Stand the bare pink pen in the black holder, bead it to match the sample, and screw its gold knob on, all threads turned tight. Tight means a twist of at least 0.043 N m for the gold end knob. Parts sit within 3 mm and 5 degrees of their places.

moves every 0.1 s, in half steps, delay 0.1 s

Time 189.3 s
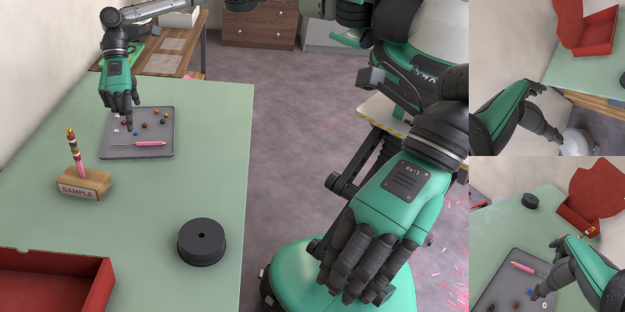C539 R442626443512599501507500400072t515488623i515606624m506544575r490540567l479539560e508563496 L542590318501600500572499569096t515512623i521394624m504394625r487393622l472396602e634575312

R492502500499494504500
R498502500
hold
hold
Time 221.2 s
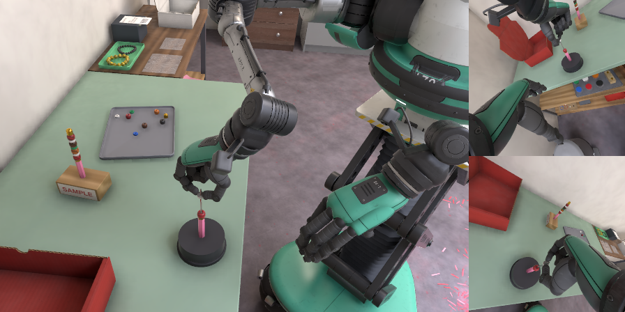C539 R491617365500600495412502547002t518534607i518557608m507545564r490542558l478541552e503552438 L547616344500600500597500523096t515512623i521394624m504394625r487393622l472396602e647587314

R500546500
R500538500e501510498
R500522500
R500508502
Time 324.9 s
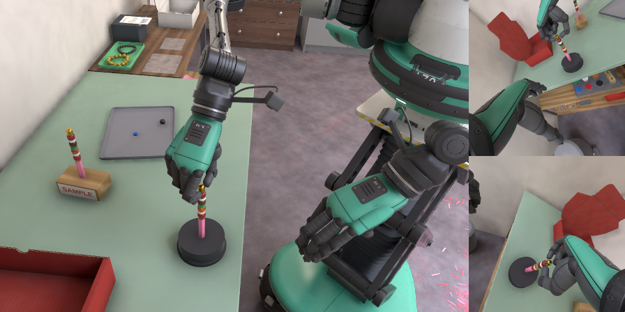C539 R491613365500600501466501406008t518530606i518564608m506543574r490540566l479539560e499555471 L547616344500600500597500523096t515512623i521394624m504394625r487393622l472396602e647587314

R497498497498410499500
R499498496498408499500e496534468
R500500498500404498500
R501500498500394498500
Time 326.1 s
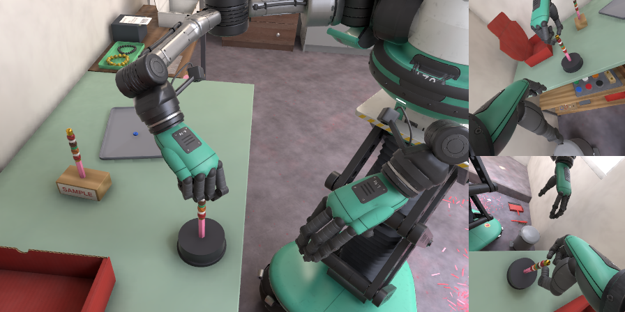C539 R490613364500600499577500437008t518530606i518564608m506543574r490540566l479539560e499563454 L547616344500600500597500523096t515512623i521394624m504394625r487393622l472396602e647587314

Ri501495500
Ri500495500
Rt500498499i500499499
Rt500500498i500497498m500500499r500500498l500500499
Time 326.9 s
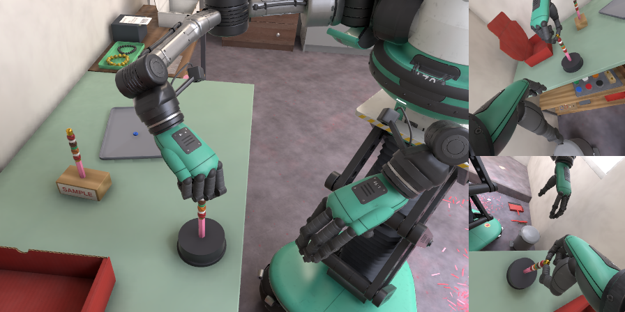C539 R490613363500600499577500436001t518534605i519557607m506543571r490540563l479539557e499563454 L547616343500600500597500523096t515512623i521394624m504394625r487393622l472396602e647587314

R498500507500600500500m500500497l500500498
R499498506500604500500t501506498m500500497r500500497l500500498
R501498504500600500500m500500497l500500498
R502500501498596500500i501494497m500500497r500501497l500501498e504472540
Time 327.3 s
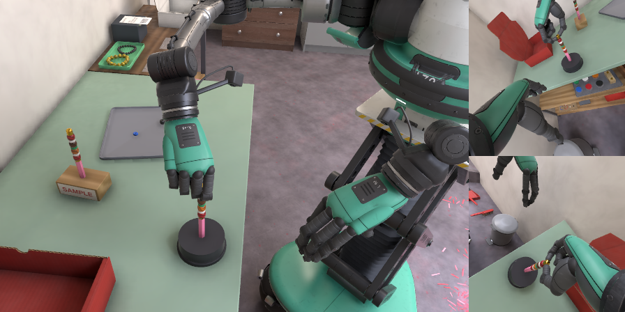C539 R490613365500600500523500403001t517534606i519557608m507543567r491540560l479539554e499562467 L547616344500600500597500523096t515512623i521394624m504394625r487393622l472396602e647587314

R502500501498594500500
R500500502500594500500t502506497m500501498r499501498l500501499
R500500502500598500500
R500500502500604502500
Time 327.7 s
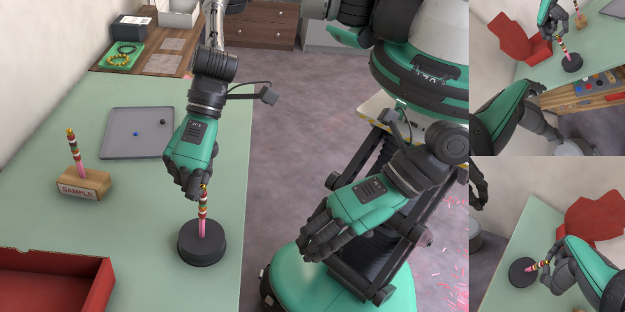C539 R490613365501600500459500409001t517535606i519556608m507544564r490541557l479540552e500557473 L547616344500600500597500523096t515512623i521394624m504394625r487393622l472396602e647587314

R502500500500612502500m500501499r500501499l500501499
R502500500500618502500
R502500500502620501500
R504500499502620501500e510506388
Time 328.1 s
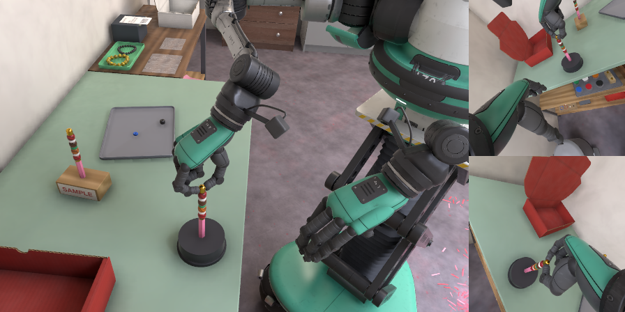C539 R490613365501600498404501473001t518535606i519556608m507545563r490542556l478541551e499559457 L547616344500600500597500523096t515512623i521394624m504394625r487393622l472396602e647587314

R504500499504620501500
R504500499504610501500e523494400
R504500501504570499500
R502498501502530501500
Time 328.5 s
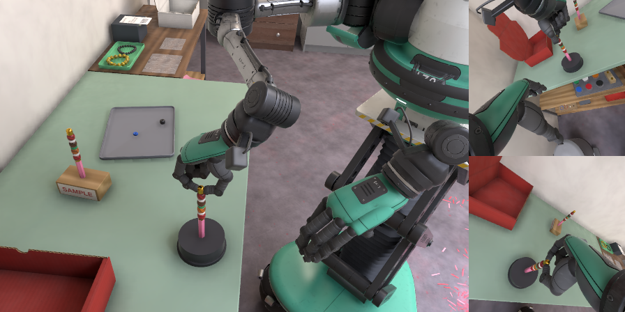C539 R491614365500600498408501539001t518535606i519556608m507545563r490542556l478541551e502559442 L547616343500600500597500523096t515512623i521394624m504394625r487393622l472396602e647587314

R500500502502506500500
hold
hold
Rt501505498r500501499
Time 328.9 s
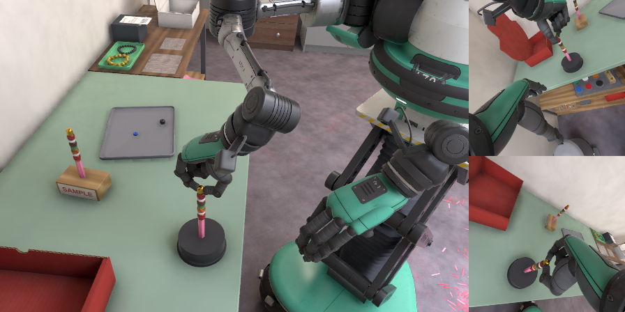C539 R491613365500600499410501544001t518535606i519556608m507545563r490542556l478541551e503559438 L547616344500600500597500523096t515512623i521394624m504394625r487393622l472396602e647586314

Rt500503499i500497499r500501500
Rt500499500i500500501r500499500
Ri500501500r500499500
Rt500498500i500502500
Rt500498500i500502499
Rt500496501i499503499
Rt500497500i499503500
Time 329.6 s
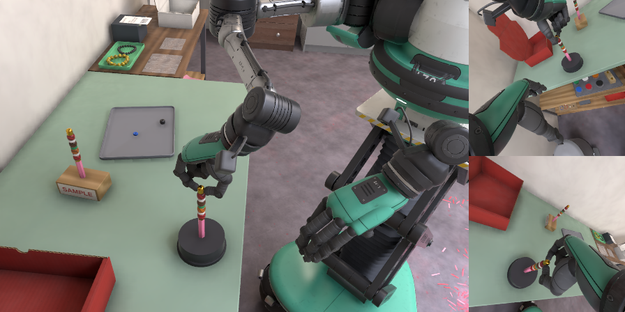C539 R491614365500600499410501544005t518532606i518559608m507545563r490542556l478541551e503559438 L547616344500600500597500523096t515512623i521394624m504394625r487393622l472396602e647586314

Rt500499500i499504500m500499504r500499502l500500502
Ri500503500m500500506r500499506l500499503
Rm500500506r500499505l501498506
R500498500500472500500m500500506
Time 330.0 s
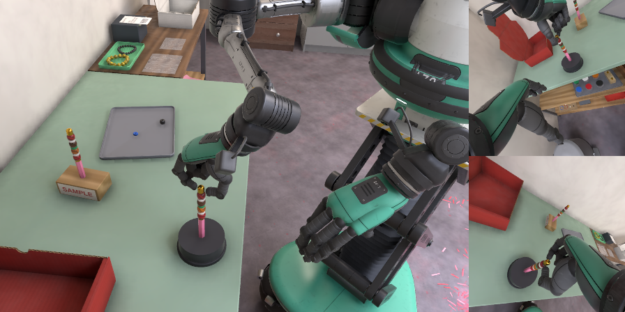C539 R491614365500600499410501544009t518530606i518563608m507544567r490541559l478541553e503559438 L547616344500600500597500523096t515512623i521394624m504394625r487393622l472396602e647586314

R498498500500428500500m500499505r500500502l500500503e484482560
R499498502500396500500r500500502l500500502
R499498504498384500500r500500502l500500502
R500498502498382500500m500500501r500500502e489494608
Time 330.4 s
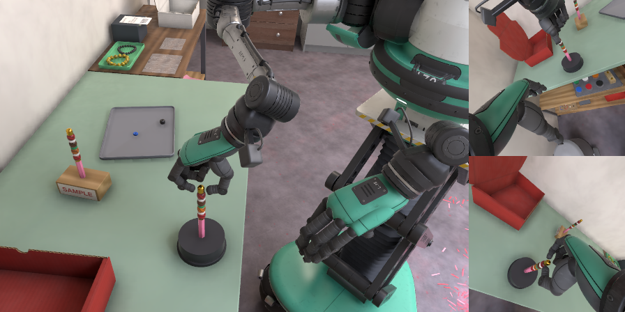C539 R491613365500600500400500505009t518530606i518564608m507544573r490540563l478540558e500556447 L547616343500600501597500523096t515512623i521394624m504394625r487393622l472396602e647586314

R500498500498382500500r500500502
R500498498500386498500r500500502
R500498498500390498500e504500569
R498498499498396499500
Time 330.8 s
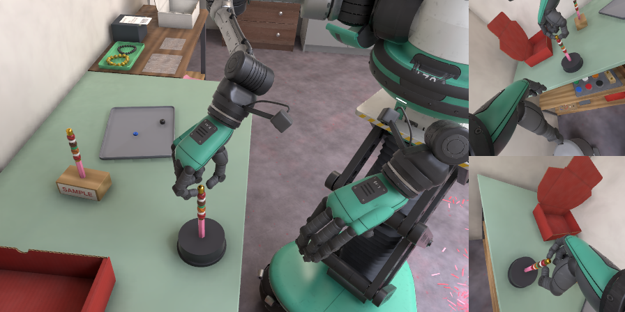C539 R491613365500600501434501425009t518530606i518564608m507544574r490540566l479540559e499556469 L547616344500600500597500523096t515512623i521394624m504394625r487393622l472396602e647586314

R498498499496402499500
R497498497496408499500
R497498497498408499500
R499498496500408498500
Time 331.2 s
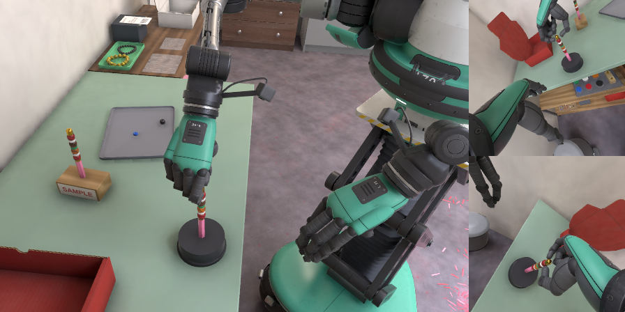C539 R490613365499600500487500401009t518530606i518564608m507544574r490540566l479540559e499557472 L547616344500600500597500523096t515512623i521394624m504394625r487393622l472396602e647587314

R499498496500404498500
R501498496500394498500
R501498498498400499500
R503498497498436499500
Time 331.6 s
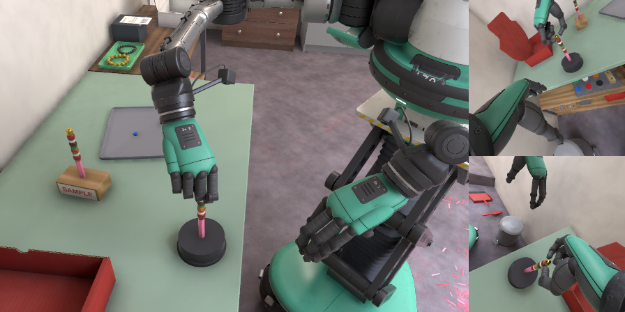C539 R490613364499600500552501414009t518530606i518564608m507544574r490540566l479540559e499562463 L547616344500600500597500523096t515512623i521394624m504394625r487393622l472396602e647587314

R502500500
hold
hold
Rt500501500i500499500
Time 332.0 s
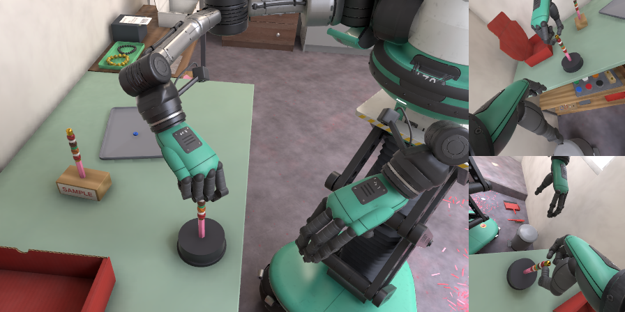C539 R490613364500600499573500432009t518530606i518564608m507544574r490540566l479540559e499563456 L547616344500600500597500523096t515512623i521394624m504394625r487393622l472396602e647587314

Rt500505500i500495500
hold
Ri500495500
Ri501495500
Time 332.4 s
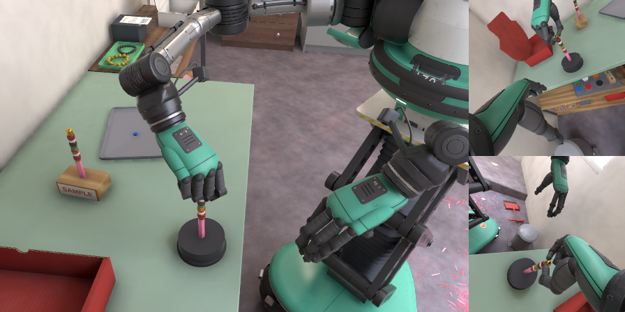C539 R490613364500600499573500432003t518534606i518560608m507544574r490540566l479540559e499563456 L547616343500600500597500523096t515512623i521394624m504394625r487393622l472396602e647587314

Rt500498499i500499499
Rt500501498i500498498m500500498r500500498l500500499
Rt501504497i501496497m500500497r500500497l501500497
Rm500500497
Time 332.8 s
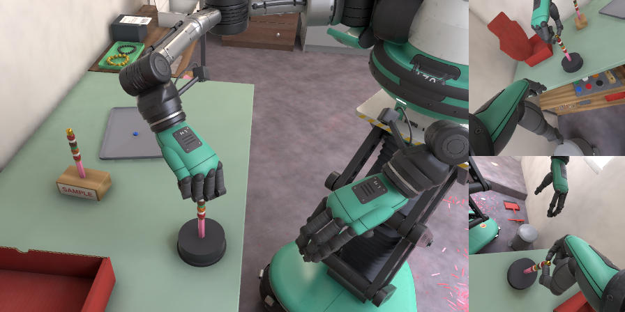C539 R490613364500600499573500432003t517533606i518558607m507544574r490540566l478540559e499563456 L547616344500600500597500523096t515512623i521394624m504394625r487393622l472396602e647587314

R498500500500532500500t501505498i501495498m500500497r500500497l501501498
R494500501500576500500t500505499m500500497r500500497l500500498
R495500505500600500500m500500497l500500498
R499500506500602500500t500505498i501494498m500500497r500500497l500500498
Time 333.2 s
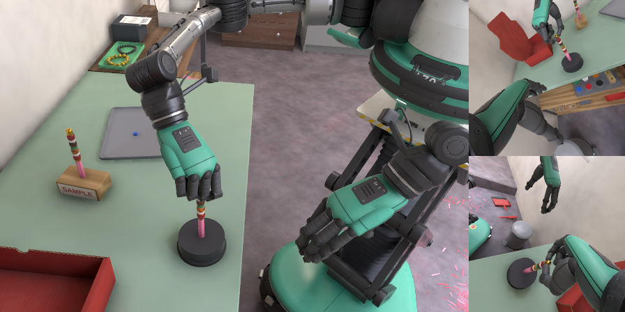C539 R490613364500600500556500417001t518534605i519558607m507544569r490540562l479540556e499563461 L547617343500600501597500523096t515512623i521394624m504394625r487393622l472396602e647587314

R503500503500598500500m500500497l500501498e504472550
R503502503500594500500m500500497r500501497l500501498
R503502503500592500500m500500497l500501498
R501502504500596500500t501506497i501494497l500501498
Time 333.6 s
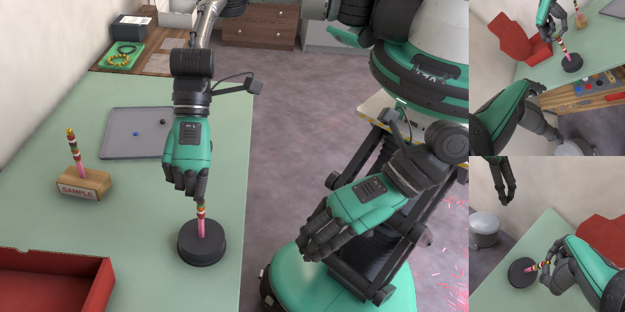C539 R490613365500600500491500400001t518535606i519557608m507544566r491540558l479541553e500558472 L547616344500600500597500523096t515512623i521394624m504394625r487393622l472396602e647586314

R500500502500602502500t501506498m500501498r499501499
R502500500500606502500
R502500500500612502500
R504500499500614502500r500501499
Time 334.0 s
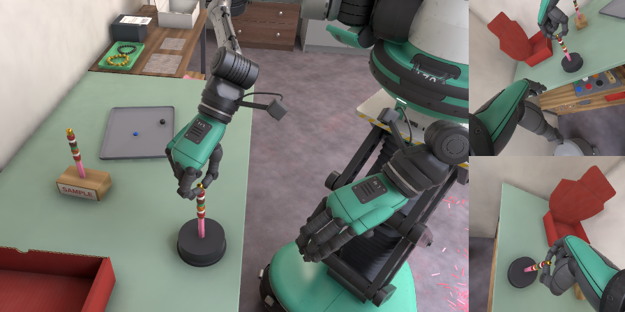C539 R490613365501600499430500429001t517535606i519557607m507545563r490541557l478542551e499558468 L547616344500600500597500523096t515512623i521394624m504394625r487393622l472396602e647586314

R502500500502616501500e504504398
R504500501502616500500
R504500501504616499500e519506392
R506500501504588499500
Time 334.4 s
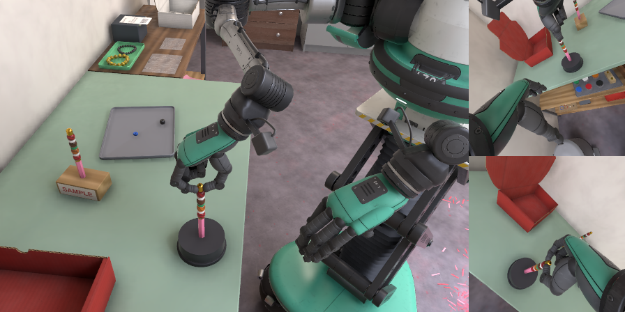C539 R490613365501600498400501500001t517535606i519557608m507545563r490542556l478542551e500559450 L547616344500600500597500523096t515512623i521394624m504394625r487393622l472396602e647586314

R504500499504546501500e512496456
R502500501
Rt501504499i500496498r500501500
Rt501502500i500498499m500500501r500500501l500500501
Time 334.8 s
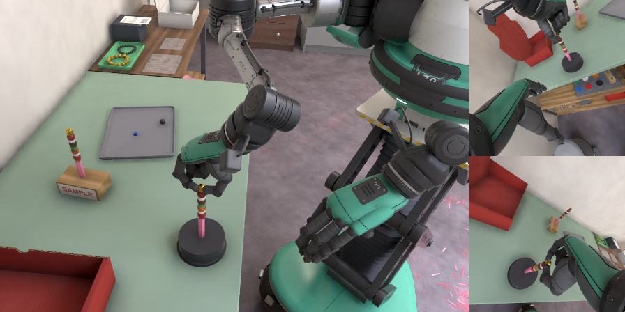C539 R491614365500600499408500539001t517535606i519557608m507545563r490542556l478542551e502559440 L547616343500600500597500523096t515512623i521394624m504394625r487393622l472396602e647586314

Rm500499502r500500502l500499502
Rt501502499r500500501l500499501
Rt500501500i500499500m500500499r500500499l500500499
Rt499500500i500501500
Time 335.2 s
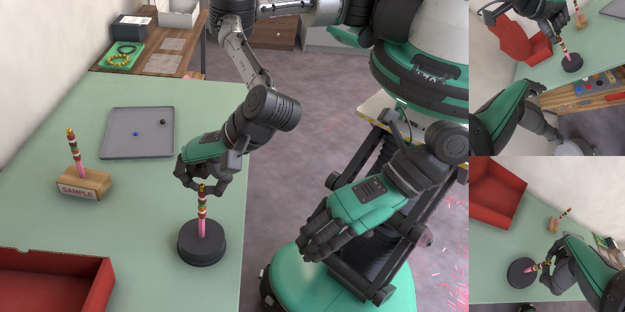C539 R491613365500600500408500539001t518535606i519557608m507544564r490542558l478541552e502559439 L547616344500600500597500523096t515512623i521394624m504394625r487393622l472396602e647586314

Rt500499500
Rt500498500i500502500
Rt500497500i499502500
Rt500496500i499504500
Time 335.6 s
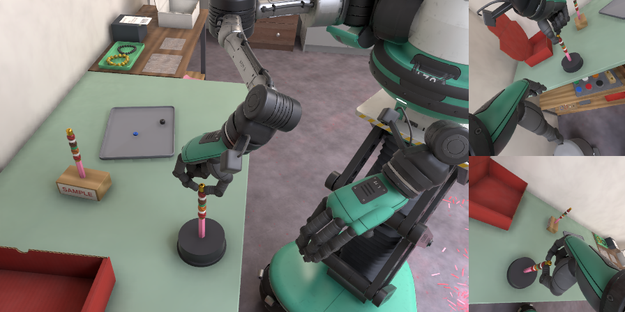C539 R491614365500600500408500539003t517533606i519559608m507545563r490542556l478541551e502559439 L547616344500600500597500523096t515512623i521394624m504394625r487393622l472396602e647586314

Rt500498500i499504500m500499503r500499502l501500501
Rm500499506r500499504l500499503
Rm500500507l500499503
R500500500500490500500m500500506r500499506l501498505
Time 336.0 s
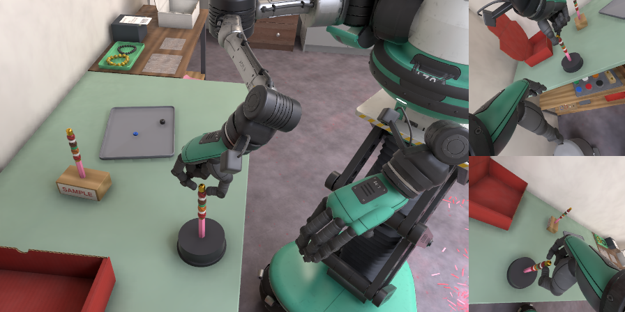C539 R491614365500600500408500539008t517530606i518563608m507544566r490541558l478541552e502559439 L547616344500600500597500523096t515512623i521394624m504394625r487393622l472396602e647586314

R498500500500452500500m499500505l501500503
R498498500498412500500r500499505l500501503
R498498500498390500500m500500502r500500502l500500502e481486601
R498498500500384500500r500500502
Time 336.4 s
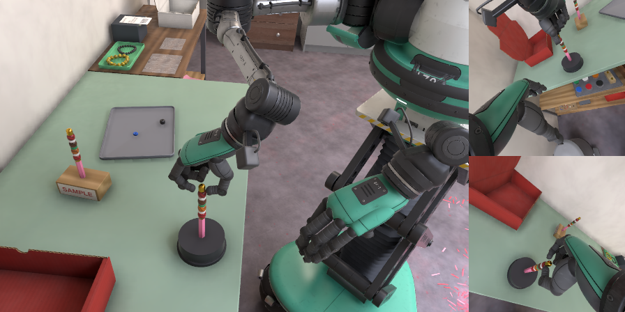C539 R491614365500600500401500510008t517530606i518564608m506543573r490540564l478540557e500559447 L547617343500600501597500523096t515512623i521394624m504394625r487393622l472396602e647586314

R500498498500382500500m500500501
R500498498500384498500l500499501e501498588
R500498498498388499500
R498498499498392499500
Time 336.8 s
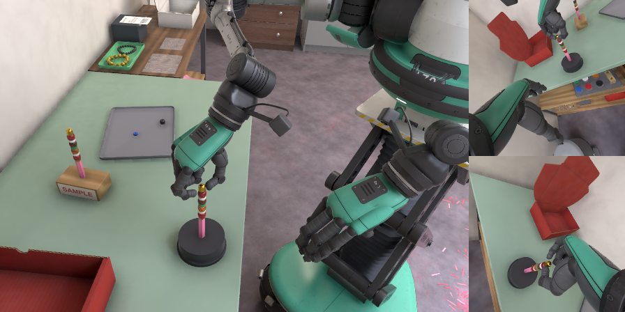C539 R491614365500600501424501435008t517530606i518564608m506543574r490540566l478539559e499557465 L547616344500600500597500523096t515512623i521394624m504394625r487393622l472396602e647586314

R498498499498398499500
R498498499498404499500
R499498496498406499500
R499498496498404499500e497514472
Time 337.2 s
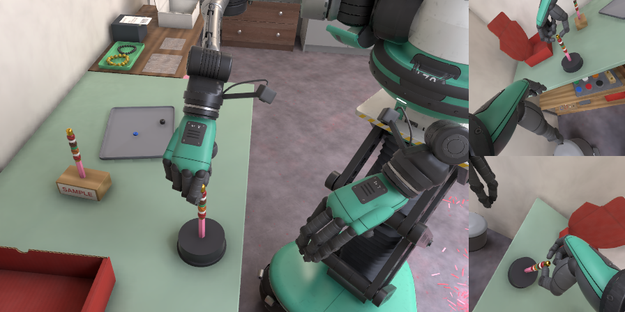C539 R490613365500600501484501401008t517530606i518564608m506543574r490540566l478539559e499558472 L547616344500600500597500523096t515512623i521394624m504394625r487393622l472396602e647586314

R501498496498402499500
R501498496498396499500
R501500498500396498500
R501498498500428498500
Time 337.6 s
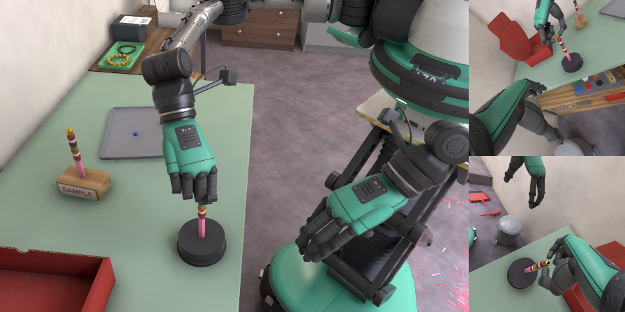C539 R490613364499600500549500413008t517530606i518564608m506543574r490540566l478539559e499562463 L547616344500600500597500523096t515512623i521394624m504394625r487393622l472396602e647586314

hold
hold
R501500504500500500500
R500500502
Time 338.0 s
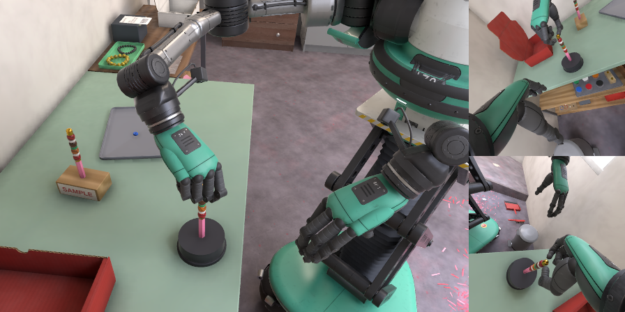C539 R490613363500600499574500433008t517530606i518564608m506543574r490540566l478539559e499564455 L547616343500600500597500523096t515512623i521394624m504394625r487393622l472396602e647586314

hold
R500500500
R501498504
R501498506
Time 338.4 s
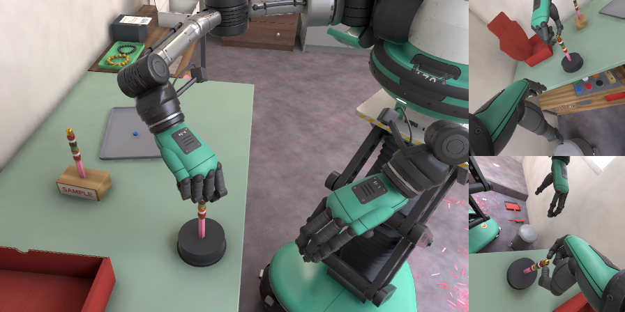C539 R490613363500600499574499433008t517530606i518564608m506543574r490540566l478539559e499564455 L547616343500600500597500523096t515512623i521394624m504394625r487393622l472396602e647586314

hold
R500500502
hold
hold
Rt500503500i500497500
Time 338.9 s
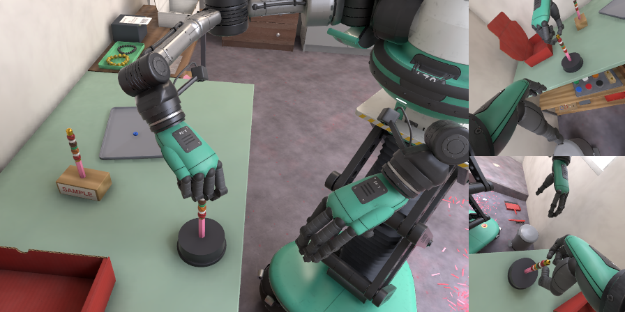C539 R490613364500600499574500433008t517530606i518564608m506543574r490540566l478539559e499564456 L547616344500600500597500523096t515512623i521394624m504394625r487393622l472396602e647586314

Rt500505500i501495500
Ri501495500
Ri501494500
Rt500499500i500499499
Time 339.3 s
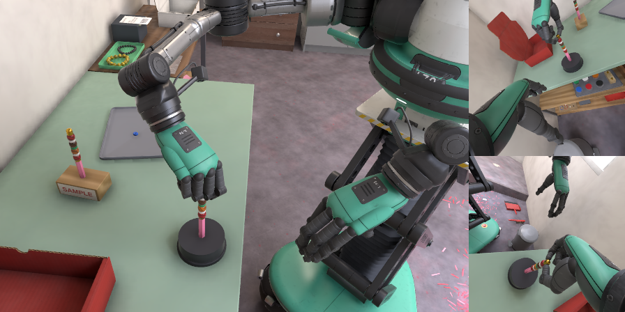C539 R490613364500600499574500433002t517534607i518559609m506543574r490540566l478539559e499564456 L547616344500600500597500523096t515512623i521394624m504394625r487393622l472396602e647586314

Rt500499499i500498498r500500499
Rt501503498i501496497m500500497r500500497l501501498
Rt501505497i501495497
R500500500500508500500m500500497r500500497l501501497e498490509
R500500502500546502500t500505498i500495498m500500497r500500497
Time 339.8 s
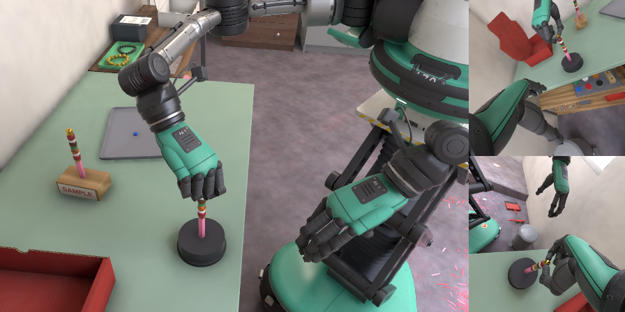C539 R490613364500600499574500433001t518534606i519557607m506543572r490540564l479540558e499564456 L547616344500600500597500523096t515512623i521394624m504394625r487393622l472396602e647586314

R499498502500586502500m500500497r500500497l500500498
R499496504500604500500m500500497r500500497l500500498
R501498504498602499500t501505498i501494498m500500497r500500497l500500498
R500500502498598500500e505472544
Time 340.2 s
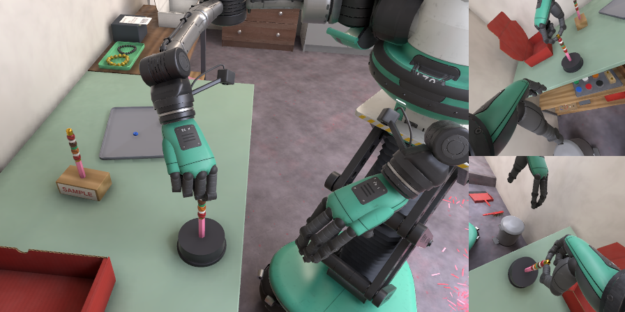C539 R490613365499600501535501406001t517535606i518557607m506543568r491540561l479540555e499561467 L547616344500600500597500523096t515512623i521394624m504394625r487393622l472396602e647587314

R502500500498594500500t501506498m500500497r500501497l500501498
R502500500500594500500
R502500500500598500500
R500500500500604502500m500501498r499501499l500501499
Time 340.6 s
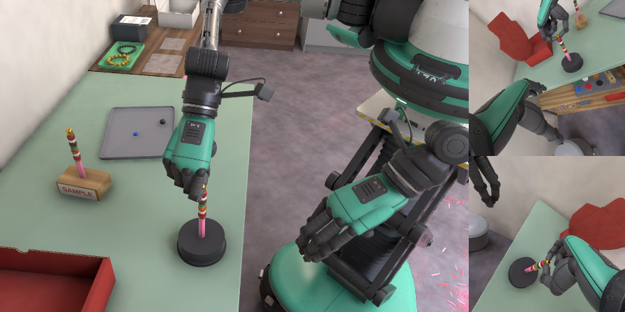C539 R490613365501600500471500404000t517535606i519557608m506543564r491541557l479541552e500557473 L547616344500600500597500523096t515512623i521394624m504394625r487393622l472396602e647586314

R500500500500610502500
R502500500500614502500
R502500500500616502500m500501500r500502499l500500499
R502500500502616501500e507504393
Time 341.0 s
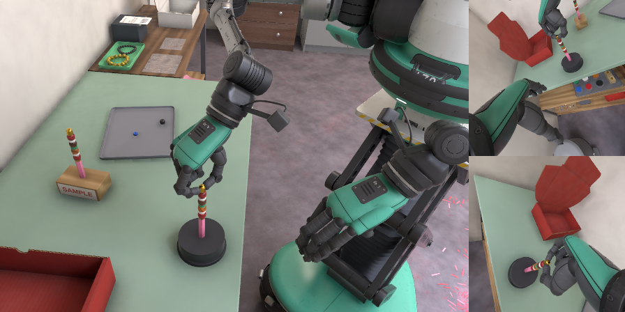C539 R490614365501600499414501449001t517535606i519557608m506544563r490542556l478542551e499557463 L547616344500600500597500523096t515512623i521394624m504394625r487393622l472396602e647586314

R504500499502616501500
R504500499504612501500e520504398
R504500501504576501500
R502500501504534501500
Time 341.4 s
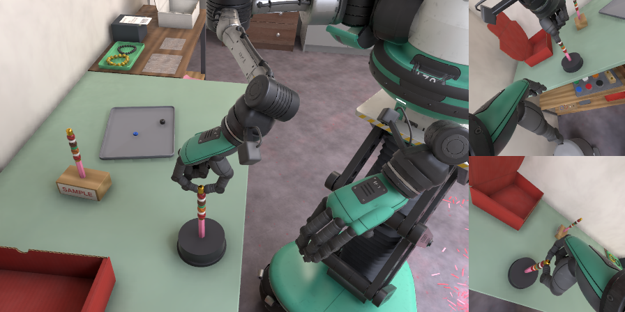C539 R491614365500600498403501526001t517535606i518557608m506545563r490543556l478542551e501559443 L547616344500600500597500523096t515512623i521394624m504394625r487393622l472396602e647587314

R502500501502508500500t502505498i501495498
Rt501503499i500497499
Rt501502499i500498499m500499502r500499502l501499501
R500500500t500501499i500499499m500500501r500500501l500500501
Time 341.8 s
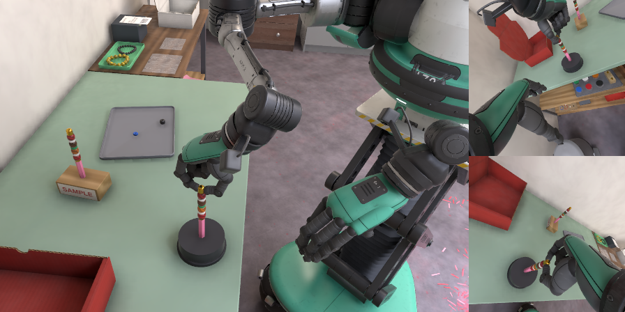C539 R491614365500600499408501540001t518535606i518557608m506545563r490543556l478542551e502559439 L547616344500600500597500523096t515512623i521394624m504394625r487393622l472396602e647587314

Rt500501500i500499500m500500499r500500499l500501500
Rt500499500i500501500r500501499l500501499
Rt500498500m500500499
Rt500497500i500502499
Rt500497501i500502500
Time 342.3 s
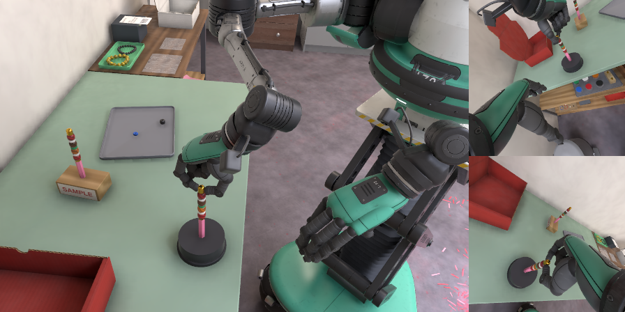C539 R491614365500600499408501540003t517533606i518559608m506545562r490543556l478542551e502559439 L547616344500600500597500523096t515512623i521394624m504394625r487393622l472396602e647587314

Rt500496500i499506500m500499504r500499502l501498502
Rt500498500m500498507r500498506l500499502
Rm500499508r500499504l500499504
Rm500500506r500498506l500499503
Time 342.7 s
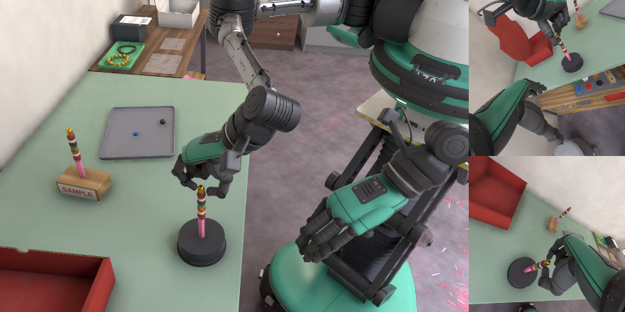C539 R491614365500600499408501540010t517529606i518564608m506544566r490542558l478541552e502559439 L547616344500600500597500523096t515512623i521394624m504394625r487393622l472396602e647587314

R500498500500488500500m500500504r500499505l501498505
R499498502498464500500m500500503r500498503l501499504
R499498504496444501500r500500502l501500504e485486557
R499498506494434501500l500500502
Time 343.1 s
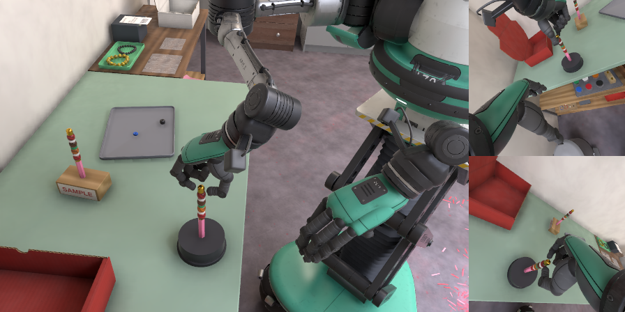C539 R491614365500600499405501530010t517529606i517565608m506543573r490540565l479539557e501558442 L547616343500600500597500523096t515512623i521394624m504394625r487393622l472396602e647587314

R499496506492432500500
R499496504487434499500
R499498502485436497500e495500590
R499500502482436494500
